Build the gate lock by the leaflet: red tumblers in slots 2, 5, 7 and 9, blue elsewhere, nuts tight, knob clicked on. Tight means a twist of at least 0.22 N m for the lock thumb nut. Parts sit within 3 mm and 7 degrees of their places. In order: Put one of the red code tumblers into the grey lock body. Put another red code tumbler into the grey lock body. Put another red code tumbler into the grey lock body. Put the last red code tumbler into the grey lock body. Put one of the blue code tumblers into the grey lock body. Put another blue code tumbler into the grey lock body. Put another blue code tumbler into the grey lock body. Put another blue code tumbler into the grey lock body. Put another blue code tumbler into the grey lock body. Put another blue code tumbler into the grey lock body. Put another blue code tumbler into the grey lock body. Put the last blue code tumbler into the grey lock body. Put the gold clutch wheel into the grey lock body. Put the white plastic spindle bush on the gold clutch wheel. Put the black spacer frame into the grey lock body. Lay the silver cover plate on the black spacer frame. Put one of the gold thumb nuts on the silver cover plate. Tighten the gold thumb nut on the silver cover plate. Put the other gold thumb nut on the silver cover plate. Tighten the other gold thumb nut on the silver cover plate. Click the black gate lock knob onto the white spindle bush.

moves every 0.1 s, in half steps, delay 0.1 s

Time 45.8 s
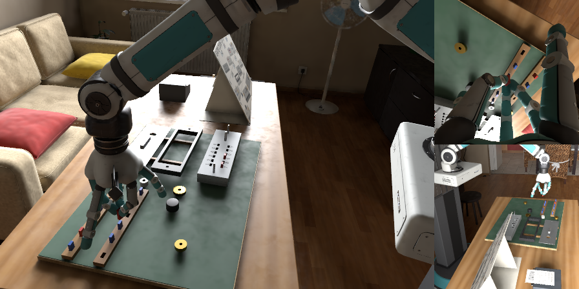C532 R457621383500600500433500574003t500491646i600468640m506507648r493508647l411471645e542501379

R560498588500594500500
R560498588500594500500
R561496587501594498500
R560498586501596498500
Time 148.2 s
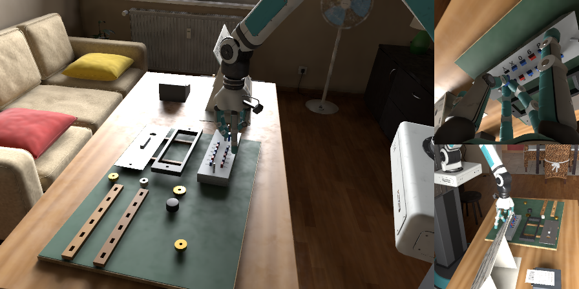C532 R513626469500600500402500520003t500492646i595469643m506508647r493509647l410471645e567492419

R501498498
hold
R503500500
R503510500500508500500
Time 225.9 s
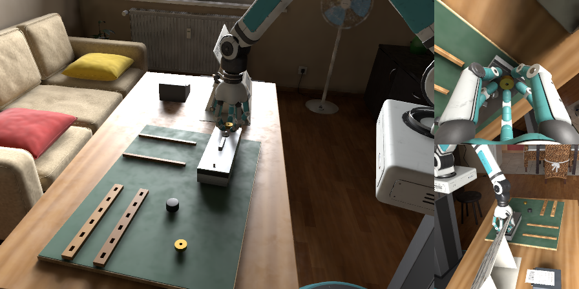C532 R514629489500600500589500454037t500473647i526491646m516522646r484521646l475492647e568492445

hold
R503496500500456500500
R503494500500412500500r501500500
R503496500500394500500
R501498498500394500500
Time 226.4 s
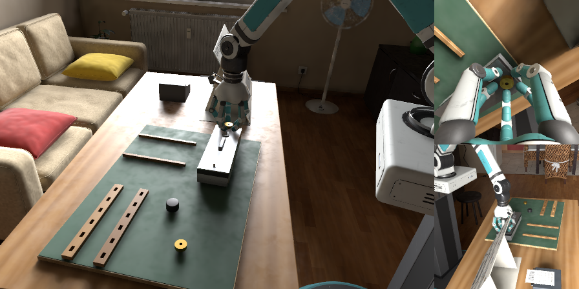C532 R514628489500600500600500494037t500473647i526491646m516522646r484521646l475492647e568491445

R500498500500392500500
R502498501500392500500
R503498500500392500500
R503498500500394500500
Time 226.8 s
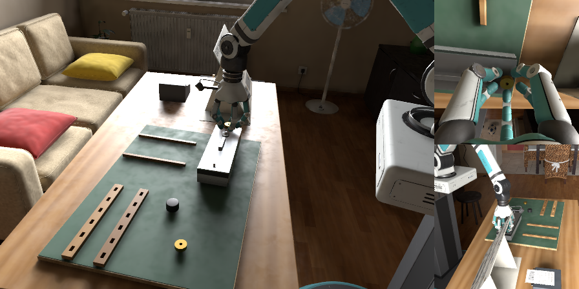C532 R514628489500600500574500567037t500473647i526491646m516522646r485521646l475492647e568491445

R501498498500394500500
R503500500500392500500
R503500500500392500500
R502498501500392500500
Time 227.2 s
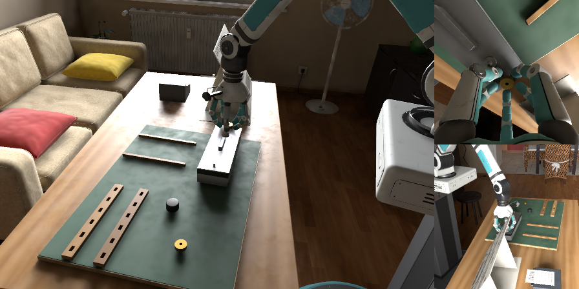C532 R514628489500600500494500600037t500473647i526491646m516522646r485521646l475492647e568491445

R500498500500394500500
R501498498500394500500
R503498500500392500500
R503498500500392500500
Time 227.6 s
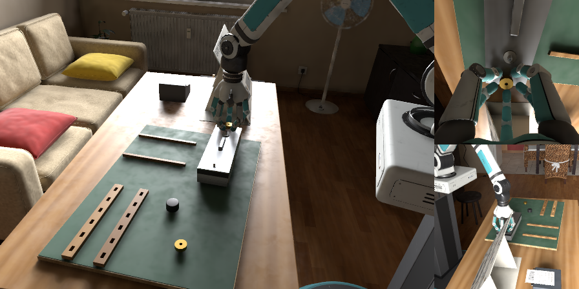C532 R514628489500600500432500573037t500473647i526491646m516522646r485521646l475492647e568491445

R503498500500392500500
R501498498500392500500
R500498500502394501500
R502498501502394501500
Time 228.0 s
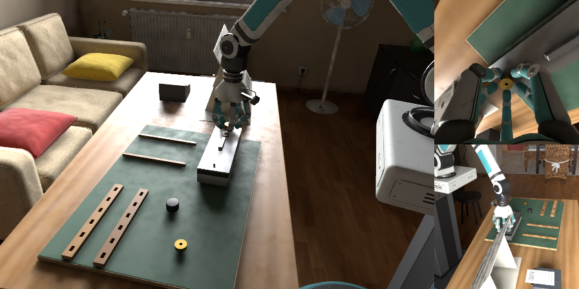C532 R514628489500600500400500502037t500473647i526491646m516522646r485521646l475492647e568491445

R503498500501392498500
R503498500501392498500
R501500498500392500500
R503498500500394500500
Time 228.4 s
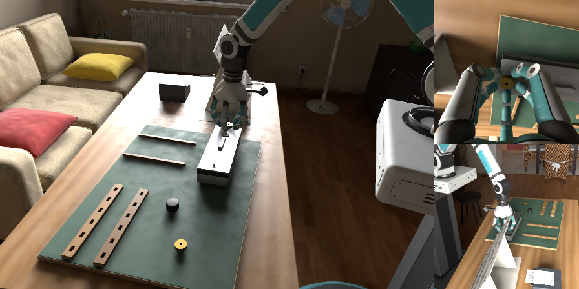C532 R514628489500600500429500430037t500473647i526491646m516522646r485521646l475492647e568491445

R503498500500394500500t500501500l501500500
R501498498500392500500t500505500i497501500m498497500r502497500l505501500
R501498498500392500500t500505500i496502500m497496500
R502498501500392500500t500505500r502497500l505502500
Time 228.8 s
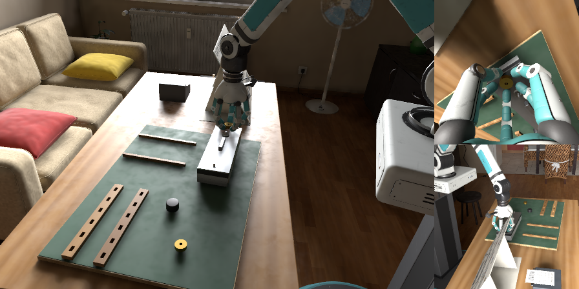C532 R514628489500600500500500400033t500476647i524492646m515520646r486520646l477493647e568491445

R502498501500394500500t500505500i496502500m497496500r502497500l505502500
R503500500500422500500t500505500i496501500m497496500r502497500l505502500
R501500498500464500500t500501499i496501500m497496500r502497500l505502499
R503500500500518500500t500500499i496501500m500500499r502496500l501500499
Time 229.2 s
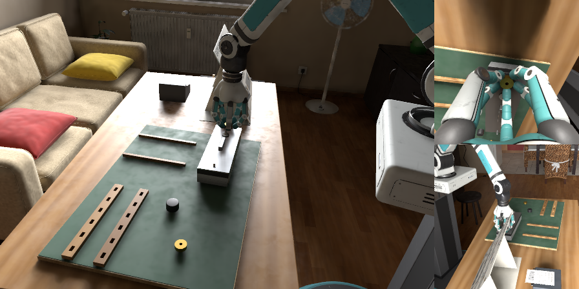C532 R514628489500600500560500420024t500481647i520494646m512517647r488517646l482494647e568491445

R503500500500570500500i499500500m500500499r502496500
R503500500502598501500t500501500m498498499r500499500l503501499
R501500498502606501500t500505498i495502497m495493497r503496497l508503497
R501498498499608502500t500509496i490504494m493490495r505491494l512504494
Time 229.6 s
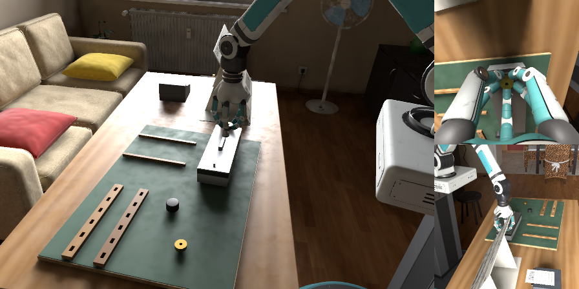C532 R514629489500600501513501401024t500480647i519493647m512516646r489517647l482494647e568491445

R503498500499608502500t500510495i488506493m492490494r506489493l514503493
R503498500500608500500l514502493
R503498500500608500500t500508496
R501498498500608500500
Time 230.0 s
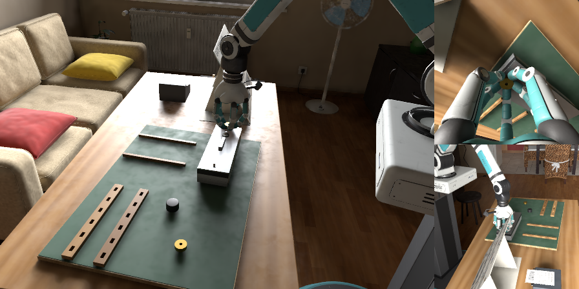C532 R514629489500600500438500421021t500481646i518493646m511515646r489515646l483495647e568491445

R503498500500608500500i490506494l514501493
R503498500500608500500
R501498498499608502500
R501498498499606502500
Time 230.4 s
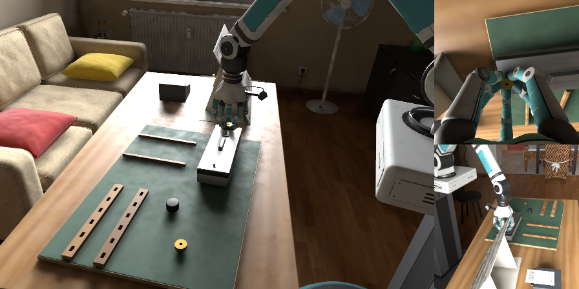C532 R514629489500600501401500489021t500481646i518493646m510515646r489515646l483495647e568491445

R503498500500606500500
R501498498500608500500
R501498498499608502500
R501498498499608502500
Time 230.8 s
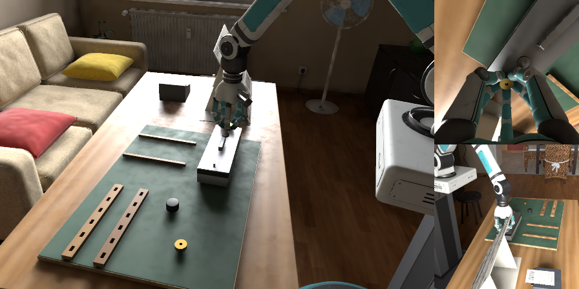C532 R514629489500600500423500563021t500481646i518494646m510515646r489515646l483494647e568492445

R501498498500608500500
R501498498500608500500
R501498498500608500500i490507495m494490494l514500493
R501498498499608502500
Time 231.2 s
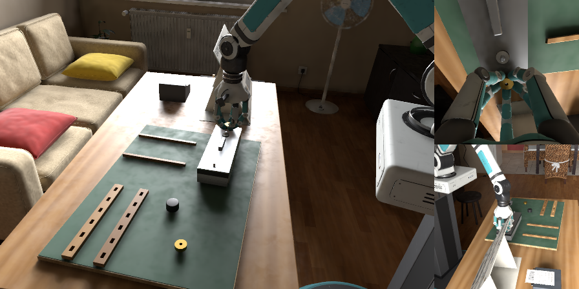C532 R514629489500600500492500600021t500481646i518494646m510515646r489515646l483494647e568492445

R501498498499608502500
R501498498500608500500
R501498498500606500500
R501498498502606501500
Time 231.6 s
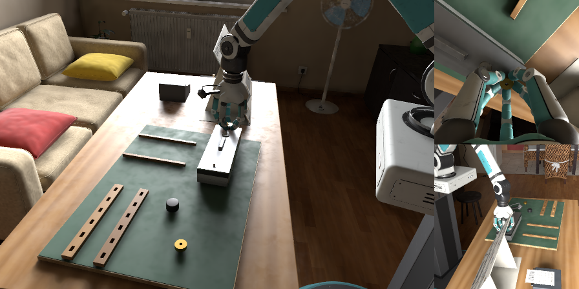C532 R514629489500600500565500576021t500481646i518494646m510515646r489515646l483494647e568492445

R501498498502608501500
R501498498500608500500
R501498498500608500500
R501498498500608500500
